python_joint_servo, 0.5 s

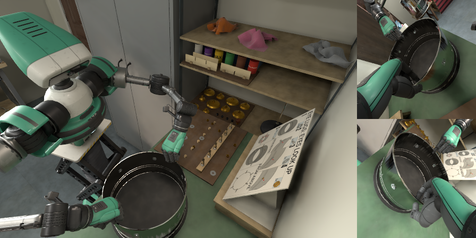R joints 96 96 -92 120 113 -62 -52, 380 -319 143, 13 -6 -99, 37 93 -1, 0, tips 17 35 107, 19 54 108, 6 44 74, -10 40 66, -21 39 60. L joints 79 22 -66 79 102 -79 -62, 490 -35 163, 15 -6 -99, 38 92 0, 0, tips 15 -38 124, 16 -56 126, 6 -44 74, -10 -40 66, -22 -39 60. Torso joints 345. Base. Camera 668 -486 833, -24 70 -68, 95 32 0
right.servo_j([1.678, 1.683, -1.601, 2.099, 1.972, -1.074, -0.913])
right.gripper.move(0.000)
right.move_thumb(0.017, 0.035, 0.107)
right.move_index(0.019, 0.054, 0.108)
right.move_middle(0.006, 0.044, 0.074)
right.move_ring(-0.010, 0.040, 0.066)
right.move_little(-0.021, 0.039, 0.060)
left.servo_j([1.387, 0.377, -1.160, 1.377, 1.775, -1.382, -1.079])
left.gripper.move(0.000)
left.move_thumb(0.015, -0.038, 0.124)
left.move_index(0.016, -0.056, 0.126)
left.move_middle(0.006, -0.044, 0.074)
left.move_ring(-0.010, -0.040, 0.066)
left.move_little(-0.022, -0.039, 0.060)
torso.move(0.345)
base.move(0.000, 0.000, 0.000)

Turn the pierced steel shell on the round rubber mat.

right.servo_j([1.671, 1.686, -1.607, 2.101, 1.969, -1.061, -0.920])
right.move_thumb(0.019, 0.051, 0.098)
right.move_index(0.022, 0.038, 0.097)
right.move_middle(0.006, 0.044, 0.070)
right.move_ring(-0.010, 0.040, 0.063)
right.move_little(-0.021, 0.039, 0.057)
left.servo_j([1.379, 0.380, -1.162, 1.381, 1.769, -1.376, -1.081])
left.move_thumb(0.019, -0.068, 0.111)
left.move_index(0.023, -0.023, 0.109)
left.move_middle(0.006, -0.044, 0.071)
left.move_ring(-0.010, -0.040, 0.063)
left.move_little(-0.021, -0.039, 0.058)
